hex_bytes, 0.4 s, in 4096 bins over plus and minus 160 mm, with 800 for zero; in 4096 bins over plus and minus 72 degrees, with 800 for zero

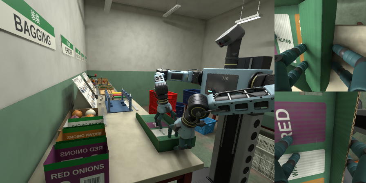R 190 329 704, 23 97 7, 94 -24 26, 88, tips 19 -55 130, 19 49 131, -19 49 131, -19 -48 131. L 186 322 503, -13 89 44, 24 45 -86, 45, tips 18 29 131, 19 -32 131, -19 -31 131, -19 29 131. Base. Camera 1158, 1 19 98, 100 -3 0

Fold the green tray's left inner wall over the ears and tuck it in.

80080080080080080058D8008008008008008008008008008008008008097F38137C78077FDA4B8007BE8008008027FE8007FA7FD8007BC7FF800800800
